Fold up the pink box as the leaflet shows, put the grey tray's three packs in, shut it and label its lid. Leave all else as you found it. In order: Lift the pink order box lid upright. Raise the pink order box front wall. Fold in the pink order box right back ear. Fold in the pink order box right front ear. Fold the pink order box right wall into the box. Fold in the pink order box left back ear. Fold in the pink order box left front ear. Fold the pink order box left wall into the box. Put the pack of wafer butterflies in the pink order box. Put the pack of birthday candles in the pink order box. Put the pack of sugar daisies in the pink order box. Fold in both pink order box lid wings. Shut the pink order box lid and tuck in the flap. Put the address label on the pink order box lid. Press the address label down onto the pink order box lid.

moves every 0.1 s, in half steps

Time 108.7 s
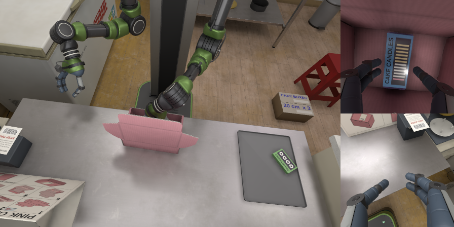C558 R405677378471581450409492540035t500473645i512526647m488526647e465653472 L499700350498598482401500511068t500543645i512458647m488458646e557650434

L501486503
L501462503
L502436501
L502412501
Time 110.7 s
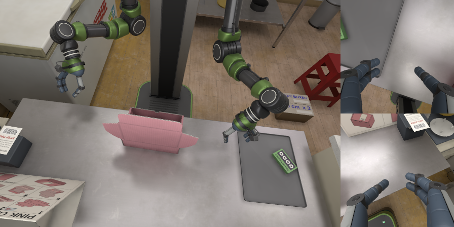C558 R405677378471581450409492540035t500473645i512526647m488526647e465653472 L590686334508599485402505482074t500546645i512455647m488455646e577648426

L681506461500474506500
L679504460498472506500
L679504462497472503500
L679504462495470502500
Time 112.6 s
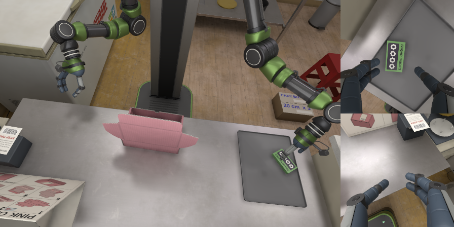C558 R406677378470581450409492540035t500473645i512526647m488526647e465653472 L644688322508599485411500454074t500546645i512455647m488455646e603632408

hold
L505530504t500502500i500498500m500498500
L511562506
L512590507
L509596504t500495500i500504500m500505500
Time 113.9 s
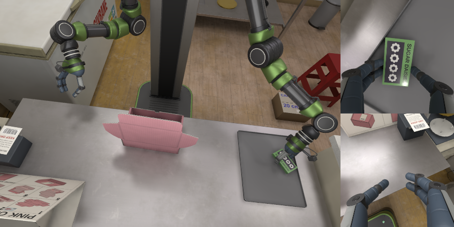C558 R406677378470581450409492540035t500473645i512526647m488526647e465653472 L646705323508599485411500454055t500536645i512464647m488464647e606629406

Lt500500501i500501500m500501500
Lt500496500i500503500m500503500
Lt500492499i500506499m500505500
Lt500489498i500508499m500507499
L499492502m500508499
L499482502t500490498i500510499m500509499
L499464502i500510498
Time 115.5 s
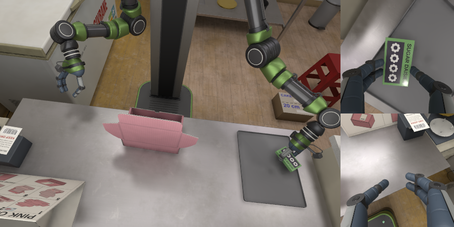C558 R406677378470581450409491540035t500473645i512526647m488526647e465653472 L646698323508598484411500454053t500534645i512465647m488465647e605631408

L392486521505516504500
L345482532507522505500
L330476539506524502500
L324474543506524502500
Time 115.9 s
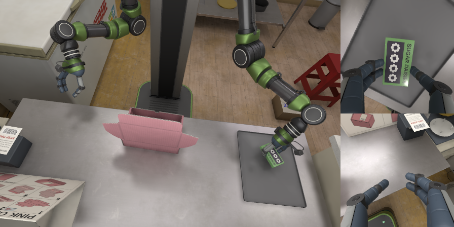C558 R406677378470581450409491540035t500473645i512526647m488526647e465653472 L624695327505599487407500464053t500534645i512465647m488465647e594639413

L323474545504524501500
L325474545504524501500
L325476545502524501500
L325474545502524501500
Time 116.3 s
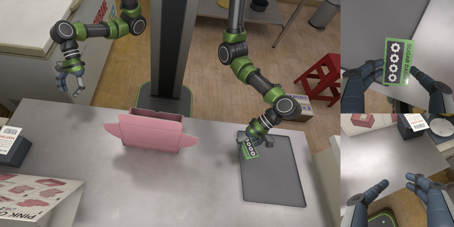C558 R406677378470581450409491540035t500473645i512526647m488526647e465653472 L597691333504599488403500476053t500534645i512465647m488465647e582646423

L324474547500524500500
L326474548500524500500
L325474550499524502500
L327472551497524501500
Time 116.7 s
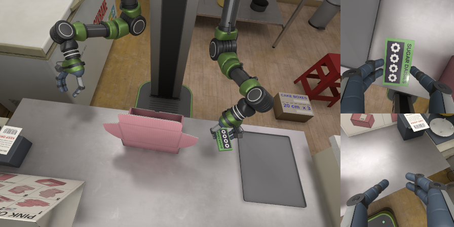C558 R405677378470581450409492540035t500473645i512526647m488526647e465653472 L570688340502599487401501488053t500534645i512465647m488465647e572650431

L327472551497526501500
L329472551497526501500
L329472551495524502500
L329470551495524502500
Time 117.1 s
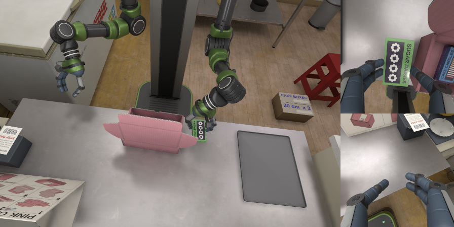C558 R405677378470581450409492540035t500473645i512526647m488526647e465653472 L543683347501599485400501502053t500534645i512465647m488465647e567652437

L334472551494522504500
L354482537495518502500
L380492519
L399500503
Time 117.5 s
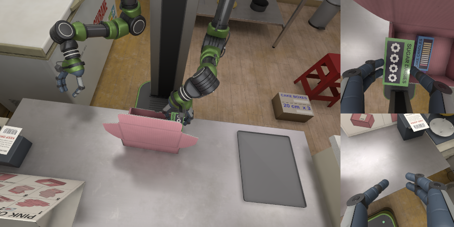C558 R405677378471581450409492540035t500473645i512526647m488526647e465653472 L520681352499598483401501511053t500534645i512465647m488465647e563652439

L410504496
L415508494
L419512495
L429526497
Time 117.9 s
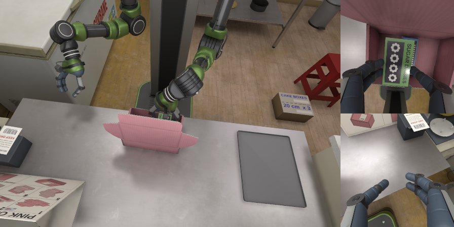C558 R405677378471581450409492540035t500473645i512526647m488526647e465653472 L507683350499598483401501511053t500534645i512465647m488465647e559651435

L439540496
L454556498
L467566498
L481564499
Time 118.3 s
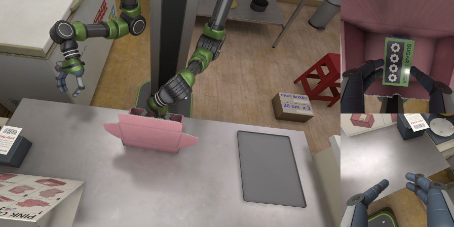C558 R405677378471581450409492540035t500473645i512526647m488526647e465653472 L500691350499598483401501511053t500534645i512465647m488465647e556650433

L489554500
L497536501
hold
hold
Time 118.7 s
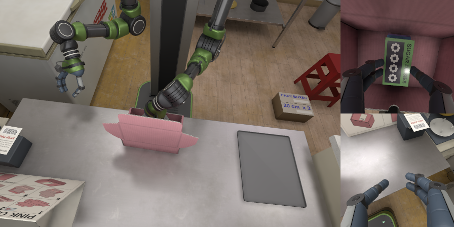C558 R405677378471581450409492540035t500473645i512526647m488526647e465653472 L499697349499598483401500511053t500534645i512465647m488465647e556650434

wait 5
L504498501
Lt500490498i500508499
hold
hold
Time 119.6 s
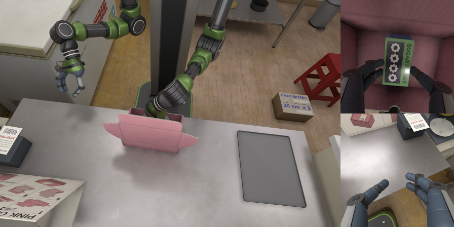C558 R405677378471581450409492540035t500473645i512526647m488526647e465653472 L499697349498598483401500511053t500534645i512465647m488465647e557650434

hold
Rt500505500i500495500m500495500 Lt500495499i500504499m500504499
Lt500501500i500501500m500501500
Ri500495500m500495500 Lt500501500i500498500m500498500
Rt500504500i500495500m500495500 Lt500502500i500497500m500497500
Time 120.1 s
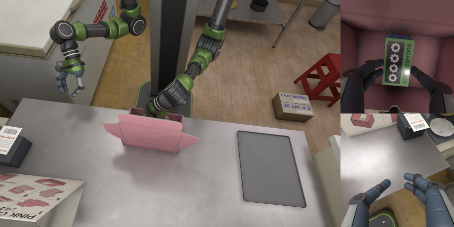C558 R405677378471581450409492540028t500477645i512522647m488522647e465653472 L499697349498598483401500511055t500536645i512464647m488464646e557650434

Rt500506498i500495498m500495498 Lt500503500i500496500m500496500
Rt500503500i500497500m500498500 Lt500508500i500493500m500493500
Rt500506498i500494498m500494498 Lm500495500
Rt500499501i500500501m500500501 Li500496500
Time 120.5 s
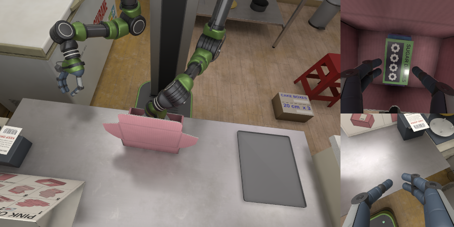C558 R405677378471581450409492540018t500482644i512517646m488517646e465653472 L499697349498598482401500511067t500542645i512458647m488458647e557650434

Rt500504499i500496499m500496499
Rt500497501i500502501m500502501
Rt500498501 L501486503
L501464503
L501442503
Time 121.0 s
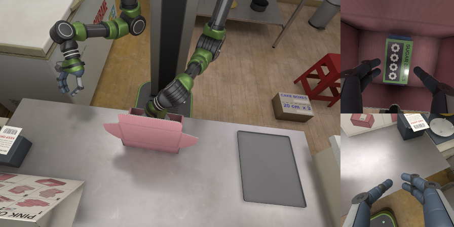C558 R405677378471581450409492540018t500481645i512517646m488517646e465653472 L499695349498598482401500511070t500544645i512457647m488457647e556650434

Ri500501500m500501500 L501432503
L529434507501498503500t500491500i500508500m500508500
L580444515502496507500t500488500i500512500m500512500
L629454525500494511500t500488500i500512500m500512500
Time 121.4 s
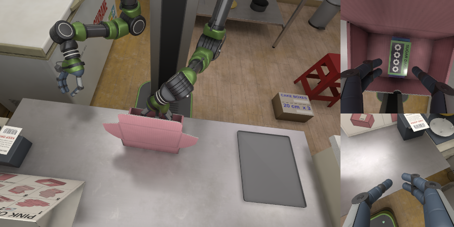C558 R405677378471581450409492540020t500481645i512518646m488518646e465653472 L502686350497598483401499510059t500538645i512462647m488462647e557650434

L661464533496492511500t500488500i500512500m500512500
L674472537492490510500t500488500i500512500m500512500
L678480539488488508500t500488500i500512500m500512500
L677482541485486507500t500498499i500503499m500502499
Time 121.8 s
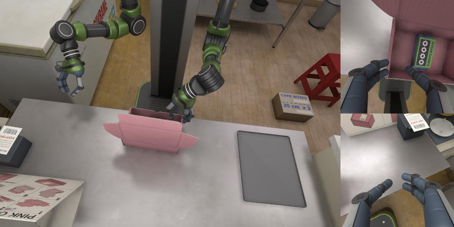C558 R405677378471581450409492540020t500481645i512518646m488518646e465653472 L528681355492597479400493506031t500524645i512476647m488476647e566653447

L677484541483482504500t500494499i500505499m500505499
L676482543480478501500t500499500i500501500m500501500
L678482543478474500500t500495500i500504500m500504500
L664484542477476498500t500494498i500506499m500505499
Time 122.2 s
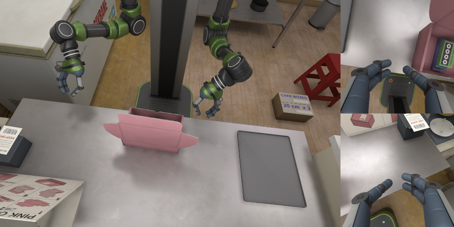C558 R405677378471581450409492540020t500481645i512518646m488518646e465653472 L555678361492595469401490496024t500520645i512479646m488480646e567653461

L638486537480478497500t500500501i500501500m500500501
L601490527484484496500t500497499i500503499m500502499
Lt500502502i500499501m500500501
L529498509t500501501
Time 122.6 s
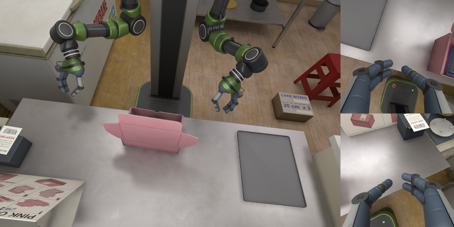C558 R405677378471581450409492540020t500481645i512518646m488518646e465653472 L573676366496591460401490488018t500517645i512483646m488482646e563653467

Lt500502501
hold
hold
hold
R501496503 L499496502
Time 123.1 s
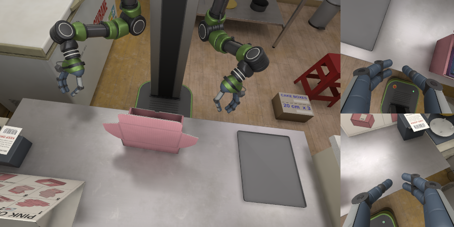C558 R405677378471581450409492540020t500481645i512518646m488518646e465653472 L574676366497591459401491487021t500519646i512481647m488482647e563653468

R501486503e500488500 L499486502e500488500
R499472502e500472500 L499472502e500472500
R499454502e500456500 L501454503e500456500
R499440502e498446499 L501440503e501446498
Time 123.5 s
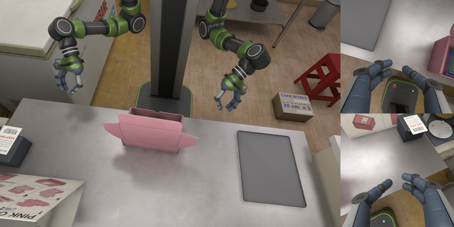C558 R405674378471581450409492540020t500481645i512518646m488518646e465650472 L574673366497591459401491487021t500519646i512481647m488482647e563649468

R501428503e497442497 L501428503e501442496
R501430503e499440497 L502430501e501442496
R501434503e498440499 L502434501e501442498
R499440502e500442500 L500440500e500442500
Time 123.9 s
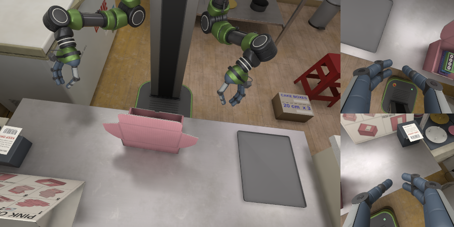C558 R405662378471581450409492540020t500481645i512518646m488518646e465641471 L574661366497591459401491487021t500519646i512481647m488482647e563641467

R499442502e500442500 L499442502e500442500
R499442502e500442500 L499442502e500442500
R501440503e500442500 L501440503e500442500
R502440501e500442500 L501440503e500442500
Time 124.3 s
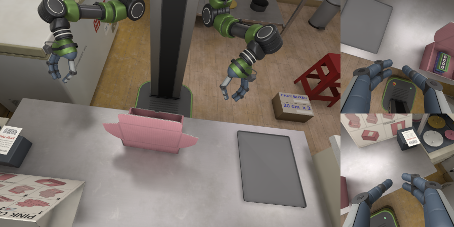C558 R405653378471581450409492540020t500481645i512518646m488518646e465632471 L574652366497591459401491487021t500519646i512481647m488482647e563632467

R502442501e500442500 L501442503e500442500
R501444503e500442500 L499442502e500442500
R499446502e502442501 L499446502e499442502
R499454502e503442503 L499454502e498442506
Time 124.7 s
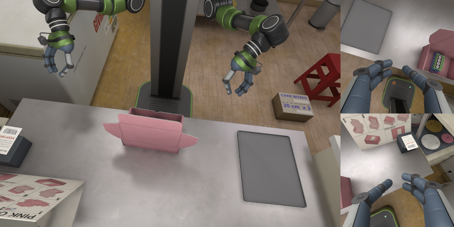C558 R405645378471581450409492540020t500481645i512518646m488518646e465623471 L574644366497591459401491487021t500519646i512481647m488482647e563623467

R499468502e503456503 L501470503e499456504
L501484503
hold
hold
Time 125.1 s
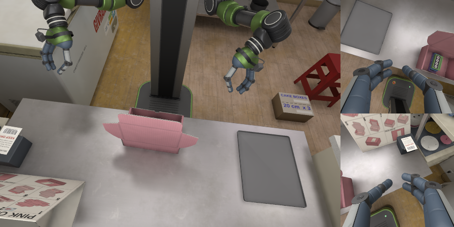C558 R405642378471581450409492540020t500481645i512518646m488518646e465618472 L574641366497591459401491487021t500519646i512481647m488482647e563617468

hold
B499499502
R501498503 B494491512
B487478527
B481469539
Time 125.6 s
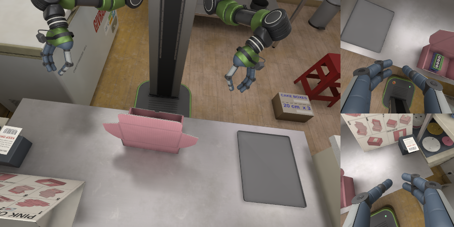C558 R407642376472581449407491537020t500481645i512518646m488518646e462617473 L576642370498591460402490483021t500519646i512481647m488482647e559617472

B481470538
B487480525
hold
hold
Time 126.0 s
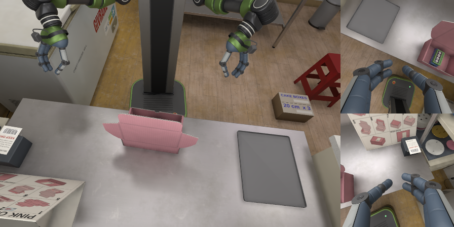C558 R403642377477581446405493529020t500481645i512518646m488518646e454617475 L571640384503591458403492476021t500519646i512481647m488482647e551617482

hold
hold
hold
hold
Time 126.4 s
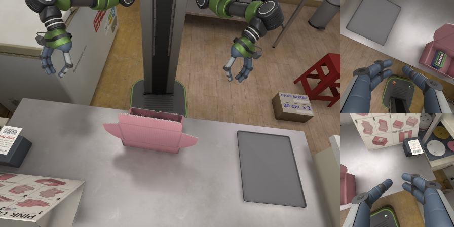C558 R407642374476581447405491529020t500481645i512518646m488518646e455617474 L576642381501591459403491476021t500519646i512481647m488482647e552617481

hold
hold
hold
hold
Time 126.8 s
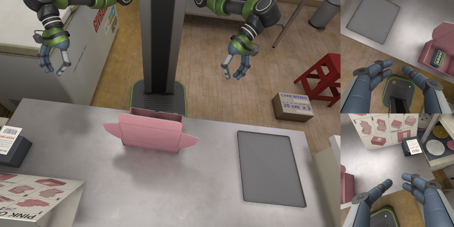C558 R405642375476581447405492530020t500481645i512518646m488518646e454617475 L574641382502591459403491476021t500519646i512481647m488482647e552617482

hold
hold
hold
hold
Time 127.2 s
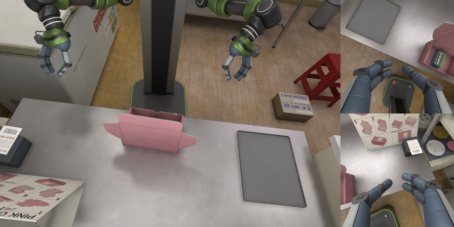C558 R405642375476581447405492529020t500481645i512518646m488518646e454617475 L574641382502591459403491476021t500519646i512481647m488482647e552617481

R537498471506516468500 L470498461510488525500
R577496437512532434500 L443498419522476551500
R609492408520546407500 L418496382533464572500
R624490397525550394500 L409494368539460583500
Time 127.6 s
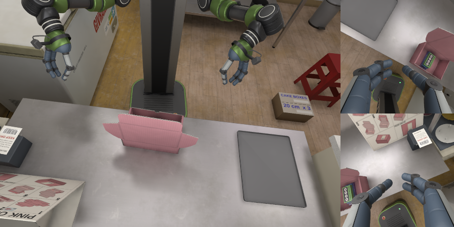C558 R414642369491588453410513542020t500481645i512518646m488518646e450618470 L568641373487593466409475465021t500519646i512481647m488482647e557618473

R627490394529552387500 L402492363545458585500
R629488397533552384500 L401490365547458586500
R628486398537552384500 L401488367551458585500
R627486400539550384500 L401488367553456586500
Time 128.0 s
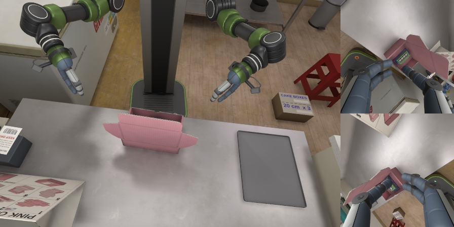C558 R434641352533588466445547568020t500481645i512518646m488518646e444618459 L552640352452586482437452439021t500519646i512481647m488482647e563616454

R627488400543550386500 L401490367556456585500
R624490403544548388500 L404492370555456581500
R606492416538540403500 L417494386551462570500
R583492433531532422500 L433494411541468556500
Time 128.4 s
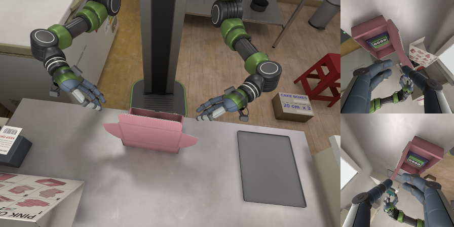C558 R455639338571565471493547588020t500481645i512518646m488518646e442617451 L537639332422562490475454415021t500519646i512481647m488482647e565612437

R551494459519522449500 L456496445527478536500
R529496481
R510498495504506489500 L490498492
R504498501
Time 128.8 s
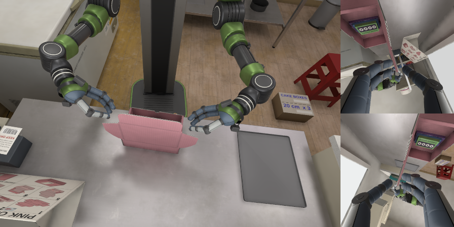C558 R461638332581551469511538592020t500481645i512518646m488518646e442616449 L531638324415551489489462408021t500519646i512481647m488482647e565610432

hold
hold
hold
hold
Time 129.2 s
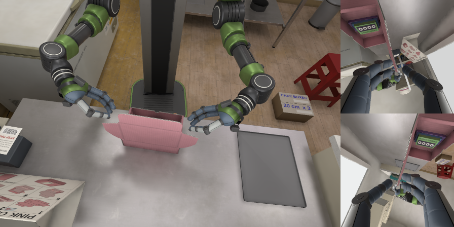C558 R461638332581550470511538592020t500481645i512518646m488518646e442616449 L531638324415551489490462408021t500519646i512481647m488482647e565610432

R528504500 L472504507502500501500
R552512498503502499500 L445510509
R576518496 L420518513
R579520493500502500500 L416520513500502500500
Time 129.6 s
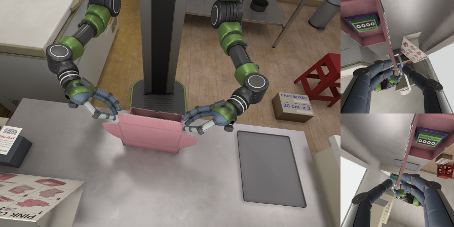C558 R467640332581550470512537592020t500481645i512518646m488518646e444617449 L525639325414550489490463408021t500519646i512481647m488482647e563610433

R559514496483490506500 L436516512482512497500
R534508500463478514500 L462508509461524496500
R514504503445466520500 L486504508443534493500
R504502506435462525500 L497502507432538494500
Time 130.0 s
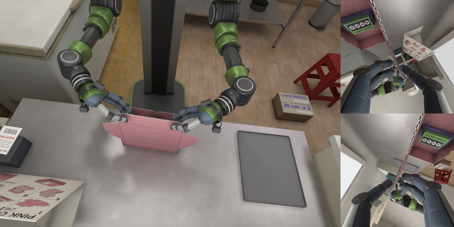C558 R475642331581551470501550587020t500481645i512518646m488518646e444616449 L517642326414551490480450416021t500519646i512481647m488482647e561610432

R502504518423460533500 L504504518418540491500
R503506531411462539500 L505506532405538486500
R505512543404464545500 L506512541396536482500
R507518545401468546500 L507518545394532482500
